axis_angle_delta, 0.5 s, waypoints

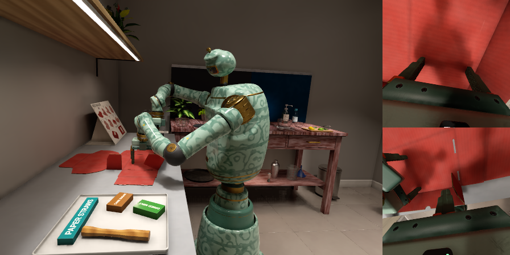R 426 -87 104, 1 9 -100, -6 -99 -9, 0. L 482 33 15, -1 -8 -100, -100 6 0, 99. Base. Camera 383 1104 384, -12 -98 -17, -99 11 5

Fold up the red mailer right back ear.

right position: 8.3 -7.6 0.9; rotation: -0.99 0.13 0.01 5.1
left position: -0.1 0.0 -1.1; rotation: -0.30 0.95 -0.13 0.5; gripper: 10.0
base: 0.0 0.0 0.0
